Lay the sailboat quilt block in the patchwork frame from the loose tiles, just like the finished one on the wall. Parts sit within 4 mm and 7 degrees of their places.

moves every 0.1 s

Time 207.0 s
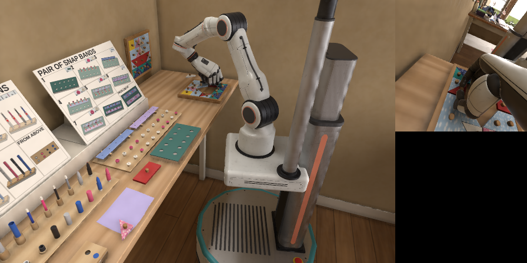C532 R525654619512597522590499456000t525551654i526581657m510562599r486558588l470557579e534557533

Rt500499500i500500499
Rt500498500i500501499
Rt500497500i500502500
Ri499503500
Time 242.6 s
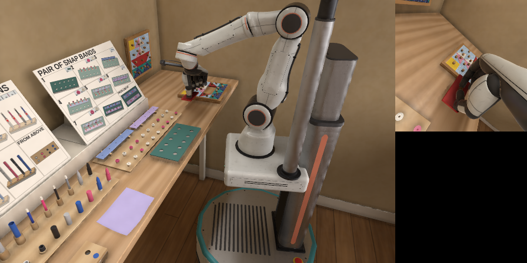C532 R490644564502600499524501597000t524550655i526580657m509562599r486558588l470556580e577543484

R534500560
R536500559503500500500
R536500556
R533500548503500499500
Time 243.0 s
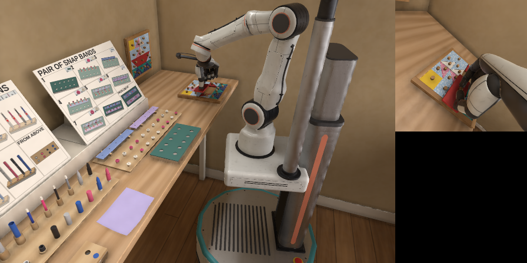C532 R506644589501600499523501597000t524550655i526580657m509562599r486558588l470556580e572542481

R527501537
R520508526503500499500
R514515517
R507516508502500500500
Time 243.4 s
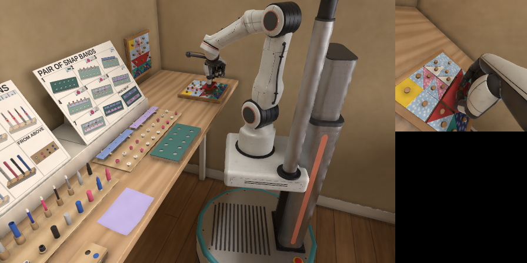C532 R515648602502600500523500597000t524550655i526580657m509562599r486558588l470556580e567542484

R502512502
R499507500
hold
hold
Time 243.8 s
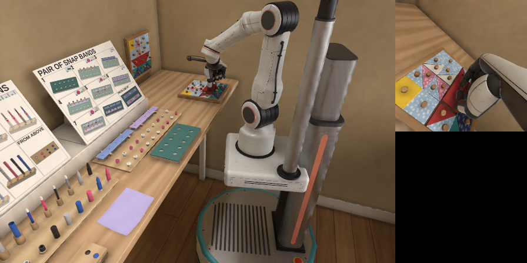C532 R515651602501600501523499597000t524550655i526580657m509562599r486558588l470556580e566541486

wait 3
R500499499
hold
R500500499
hold
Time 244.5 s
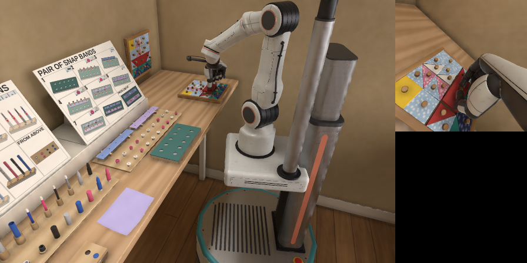C532 R515651602501600501523499597000t524550655i526580657m509562599r486558588l470556580e566541486

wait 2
R500501500
R500504500499500499500
R500506500
R500506500500500500500
